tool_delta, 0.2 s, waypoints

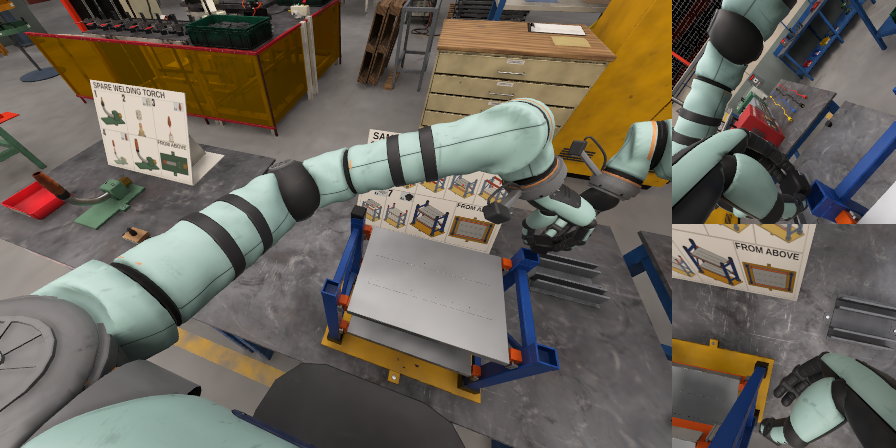R 393 400 275, -75 37 -54, 33 93 17, 24, tips 13 21 105, 18 58 105, 4 58 105. L 313 326 217, 18 98 0, -93 16 34, 21, tips 12 -22 104, 18 -56 105, 3 -56 105. Base. Head 19 46. Camera 1392, -3 78 63, 100 3 0

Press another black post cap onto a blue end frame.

R500500500t500500499i500500500m500501499 L502501508500499498485t501486496i499508497m500506498 B500500500
